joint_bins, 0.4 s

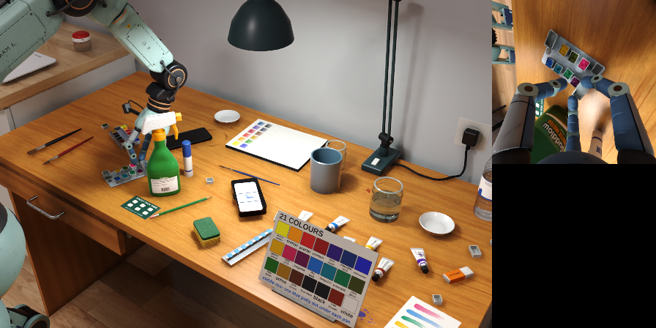R joints 11 50 87 8 59 7, 435 -67 791, -37 16 -91, 84 -36 -41, 28, tips 0 -21 145, 20 9 146, -20 10 146. Torso joints 271. Base. Camera -443 -1009 1615, 68 47 -56, 56 -83 -1

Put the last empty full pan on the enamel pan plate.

128 131 127 128 126 128 22 128 128 128 128 128 128 128 128 128 128 128 128 128
